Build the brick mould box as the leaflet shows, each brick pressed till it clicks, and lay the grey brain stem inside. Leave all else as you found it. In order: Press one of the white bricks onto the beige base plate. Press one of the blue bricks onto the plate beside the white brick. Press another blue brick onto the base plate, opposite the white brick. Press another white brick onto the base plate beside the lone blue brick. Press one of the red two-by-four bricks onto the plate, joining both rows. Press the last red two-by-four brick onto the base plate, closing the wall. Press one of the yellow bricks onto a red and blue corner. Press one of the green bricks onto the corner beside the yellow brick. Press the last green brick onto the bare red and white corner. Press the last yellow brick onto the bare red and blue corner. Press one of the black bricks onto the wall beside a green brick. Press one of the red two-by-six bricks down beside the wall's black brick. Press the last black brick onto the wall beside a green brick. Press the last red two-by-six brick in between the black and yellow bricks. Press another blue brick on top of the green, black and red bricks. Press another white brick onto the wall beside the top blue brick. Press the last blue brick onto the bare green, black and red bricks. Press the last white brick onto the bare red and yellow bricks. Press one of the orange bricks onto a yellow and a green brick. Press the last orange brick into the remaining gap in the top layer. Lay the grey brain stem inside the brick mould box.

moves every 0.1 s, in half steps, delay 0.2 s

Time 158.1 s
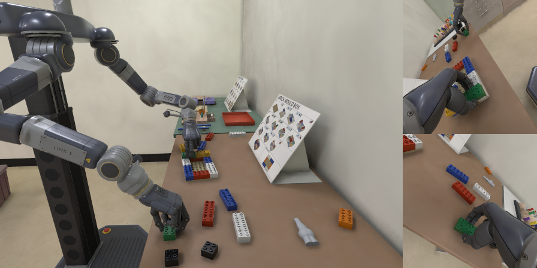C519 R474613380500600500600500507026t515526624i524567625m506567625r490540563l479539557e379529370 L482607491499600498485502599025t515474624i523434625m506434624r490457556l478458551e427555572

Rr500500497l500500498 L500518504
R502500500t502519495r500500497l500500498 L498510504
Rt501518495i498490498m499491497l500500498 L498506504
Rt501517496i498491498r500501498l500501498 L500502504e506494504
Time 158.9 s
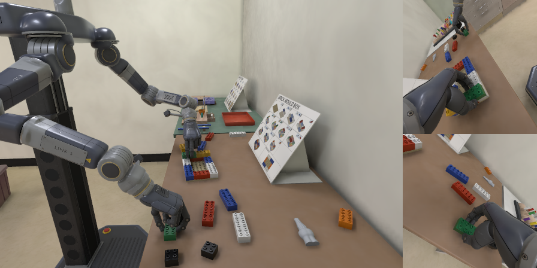C519 R475613380500600500600500507027t515525624i523566625m507566625r490542557l478541552e379529370 L482607491499600499485501599025t514474624i523434625m506434625r490457556l478458551e428554573

Rt501514497m500494498r500501499l500501499 Lt503474491i499513496m500512495
R498496502r500501499 L498500502t501491498i500504499m500504499
R498490502t501515496 Lt500501500i500499500m500499500
R500476502r500501499 Lt500502500i500498500m500498500
R500464504 L496496502t500503500i499497500m500497500
R503452514500494500500e501470488 L496488502t500503500i500496500m500496500
R506444524500486500500e509464485 L498480504t500511500i500488500m500488500r500501504l500502504
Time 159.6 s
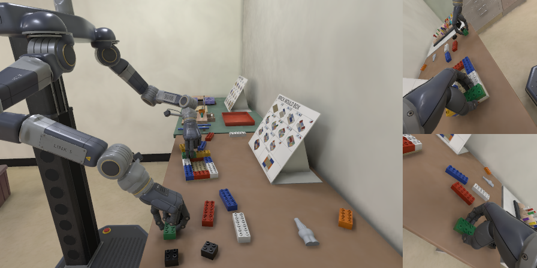C519 R475609380500600500600500507027t515525624i523567625m507567625r490543556l478542551e378527369 L482607491498600499485501599031t514477624i523431625m506431625r490457556l478458551e428554573

R513448539500474500500t501516496m499492497e519472489 L499468508500492500500t500513500i501487500m500486500l500501503
R518460555500466500500e530480492 L495462514500482500500t501510500r500502507l501502506
R522474563500462500500e538492495 L492474523500472500500i500495500r500501504l500500503
R522486561500462500500e542506501 L490490531500464500500i500498500r500500502l500500503
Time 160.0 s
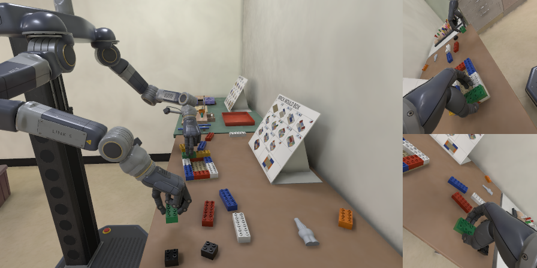C519 R478599388500600500597500524027t515525624i523567625m506566625r490543556l478542551e381521366 L481600493499600499479501598056t515489624i524419625m506418625r490459560l478460554e427553576

R522494561500462500500e544512505 L490496533500462500500r500500502l500500502
R520498561500462498500e547512507 L490498531500462500500r500501503
R520500561500462498500i499492498 L490500531502462500500t500499500
R520500561500462500500 L490500531502462500500r500500502l501500501
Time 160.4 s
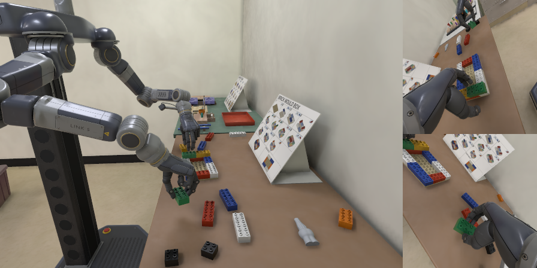C519 R483597400500600500588500548027t515525624i523567625m506566625r490543556l478542551e391522367 L480599499499600498455501590059t515491624i524417625m506416625r490459563l478460558e416558579

R522498561500462500500 L492500531500462500500
R522498561500464500500 L492500531500462500500
R520500561500464500500 L490500531502462500500l500501501
R520500561500462500500e562506522 L490500531502462500500
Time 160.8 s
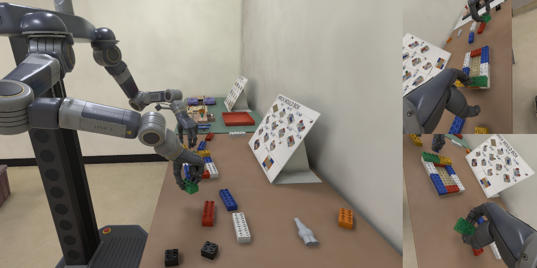C519 R488597415500600500568500573027t515525624i523567625m506566625r490543556l478542551e402526370 L478599506499600498429501570058t515490624i524417625m506416625r490460566l479460559e404564577

R520498561500462500500e566504526 L490500531502462500500
R522498561500462498500e564504530 L490500533502462500500
R522498561500462498500 L490500531500462500500
R522498559500462500500 L490500531500462500500
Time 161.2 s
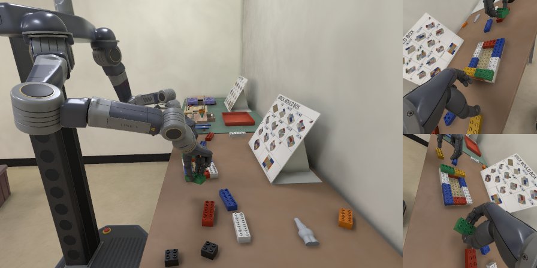C519 R493597426500600500547500588027t515525624i523567625m506566625r490543556l478542551e415527375 L477599512500600499413500550058t515490624i524417625m506416625r490460566l478461560e393569570

R520498561500462500500 L490500531502462500500
R520498561500464500500 L490500531502462500500
R520500561500464500500 L488500531502462500500
R520500561500462500500e566494560 L488500533502462500500
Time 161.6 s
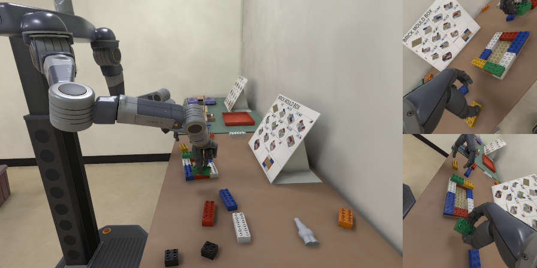C519 R498597439500600500519500598027t515525624i523567625m506566625r490543556l478542551e429528385 L475599518500600499402500522058t515490624i524417625m506416625r490460566l478461560e385571564

R520508557500464500500e563494566 L490504533500462500500
R517518549500468498500e553500567 L490508531500462500500
R510528533500480498500 L490518529500462500500
R503530514500492500500 L490528525500466500500e501498510
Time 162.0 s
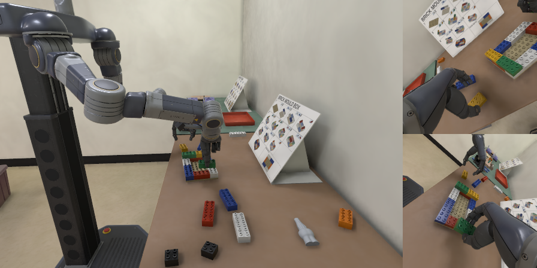C519 R503599453500600500489500599027t515525624i523567625m506566625r490543556l478542551e442527398 L474600526500600500401500489058t515490624i524417625m506416625r490460566l478461560e383571565

R498522504500498500500 L493526517502478500500e505496516
R498512500 L494520506e507496514
L496512502e504498506
R498500500 Le502500500
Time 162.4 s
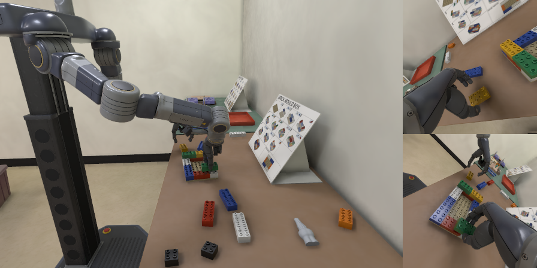C519 R504604455500600500485500599027t515525624i523567625m506566625r490543556l478542551e444529403 L472605530501600500404501473058t515490624i524417625m506416625r490460566l478461560e383570568

hold
hold
R498502502500498502500
R496506502502496502500
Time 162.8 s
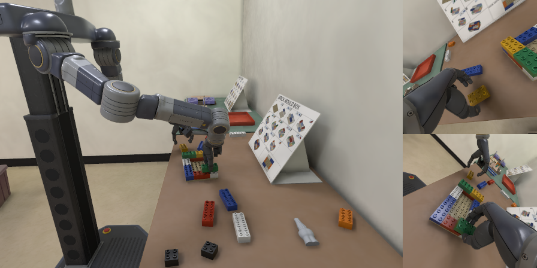C519 R504605455500600500485500599027t515525624i523567625m506566625r490543556l478542551e444530403 L472606530500600500404500473058t515490624i524417625m506416625r490460566l478461560e383570568

R496508502502496502500
R498508500
R498506500
hold
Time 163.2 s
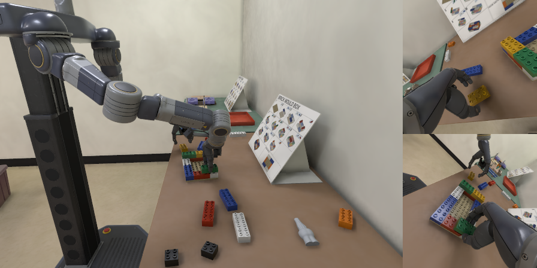C519 R504606455498600501483499599027t515525624i523567625m506566625r490543556l478542551e445530405 L472606530500600500404500473058t515490624i524417625m506416625r490460566l478461560e383570568

hold
R498504500t501526492i499487496m500488495r500500501 L502510500500498500500t500491500i500508500m500508500
Rt502534487i498483494m500484493 L502522500t500488500i500512500m500512500
L500526498t500488500i500512500m500512500
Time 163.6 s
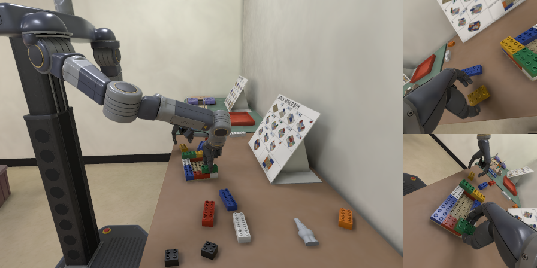C519 R504606455498600501483499599026t515525624i523566625m506566625r490543556l478542551e445530406 L472607530500600500404500472055t515488624i524418625m506418625r490460566l478461560e383570568

R498504500t503534487r500501500 L500526500t500490500i500511500m500512500
R498510500i498483495 L500520500t500492500i500505500m500504500
R498516500 L498514500t500498500i500505500m500505500
R496522500 Lt500496499i500503499m500502499
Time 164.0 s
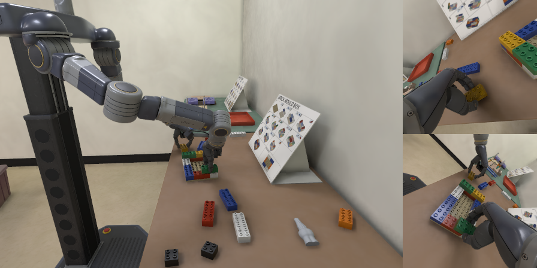C519 R504606455499600501483498599026t515526624i523566625m507566625r490543556l478542551e445531406 L473612530500600500404501472029t515475625i524431626m506431625r490460566l478461560e383570569

R496528500 Lt501484495i499510497m500509497r500500498l501500498
R498528500 L500502500t503472491i498514496m500513495r500500497
R498530500 Lt502474491i498513496m500512495l501499497
Li498514496m499513495r500500497
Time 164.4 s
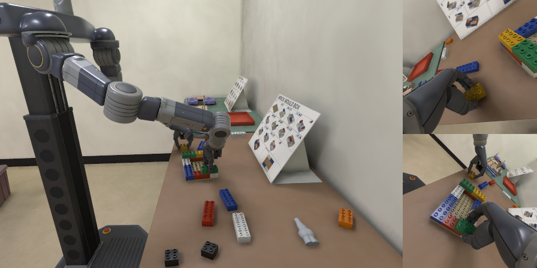C519 R504607455499600502483498599025t515525624i523566625m507566624r490543556l478542551e445531407 L472613530501600500404501472026t515474624i524433625m507433625r490460564l479461558e383569569

R496528498 Lt502476493i498513497m499512496r500500497l501500497
R496520498 Lt502478493l500500498
R496512498 Lt502479494i499511497m500511497r500500497l500500498
R496504498 Lt502481494i499510497m500509497l500500498
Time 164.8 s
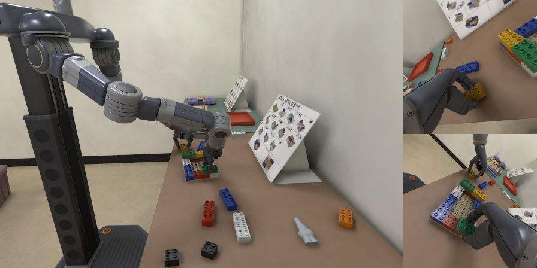C519 R504607455499600501483498599025t515525624i523565625m507565624r490543556l478542551e445531407 L473613530501600500404501472026t515475624i523434625m506434625r490460561l479460555e383570569

R496500498 Lt502483496i499508498m500507498r500499497l500499498
R498500500 Lt502485496i499507498l500499498
R498500500t504534487i498482494m498484494 Lm499506498r500499498l500499498
Lt502485496i499506498r500499498
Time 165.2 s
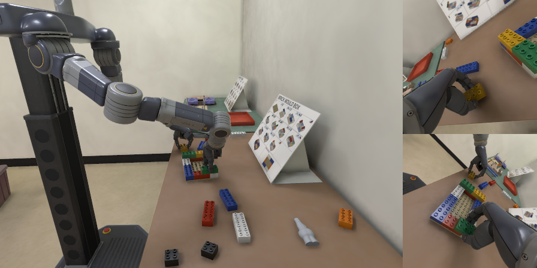C519 R504607455498600501483499599026t515525624i523566625m507566624r490543556l478542551e445531406 L473613530500600500404500472026t515475624i523434625m507434625r490459558l478459552e383570569

Ll500499499
Lt502483496i499508498m500507498r499499499
Lt502481495i499509498m500508497r499498499e506498506
Lt502480495m500509497e515494517
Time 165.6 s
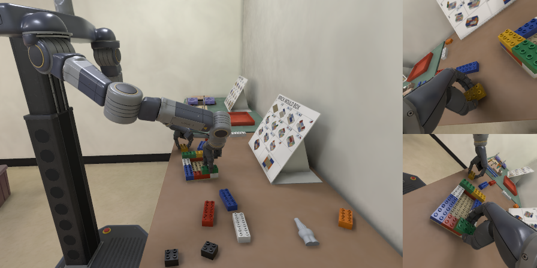C519 R504607455498600501483499599026t515525624i524566625m506566625r490543556l478542551e445531406 L473613530500600500404500472027t515475624i523433625m506433625r490458556l478458551e383569569

Le520490523
Rt502520495i499490497m500491497 L498500500t502481495m500508497e517490519
R498498500t500502500i500499500m500499500 L498496500t502482495e511496509
Rt500499500i500501500m500501500 L498490500
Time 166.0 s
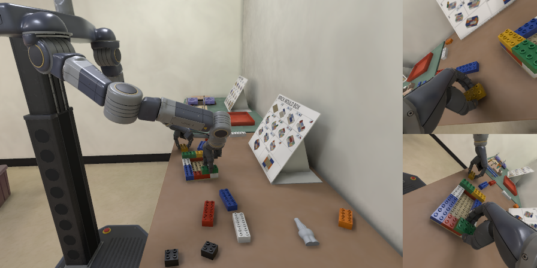C519 R504607455498600501483499599026t515525624i524566625m506566625r490543556l478542551e445531406 L473613530500600500404500472026t515475624i523433625m506433625r490457556l478458551e387568574

R498498498t500498500i500503500m500503500 L498480500t502483496
R498494498t500497500i500504500m500504500 L500470498t502484496i499508498
R496488500t500494500i500507500m500507500r500499502l500499501 L501460492500504500500m499507498
R496478498500502500500t500487500i500515500m500515500r500498504l500499504 L505456486500508500500t501484496
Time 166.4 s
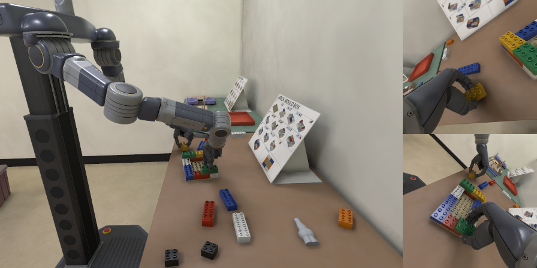C519 R504606455498600501483499599033t515521624i524570626m506569625r490543556l478542551e445531406 L473608529500600500404500472026t516475624i523433625m506434625r490457556l478458551e387568574

R497466492500506500500t500489500r500498506l500499503e496480476 L510454475500516500500e507514461
R498462478500514500500t500493500r500500504l501499505 L516460467500522500500e511516455
R497474460500528500500r500500503l500500503 L519472461500526500500
R496488446500536500500r500500502l500500503 L521482458500528500500
